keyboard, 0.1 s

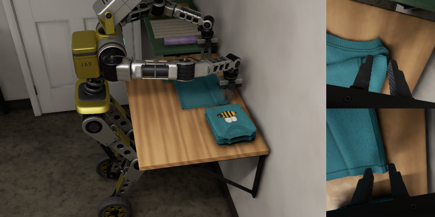R 315 1147 1494, 0 100 0, 99 0 17, 25. L 240 1147 1890, 0 100 0, 99 0 16, 26. Base. Camera 1186, 0 63 78, 100 0 0

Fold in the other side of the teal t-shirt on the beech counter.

R> a1 r7 L> a1 r7 s1
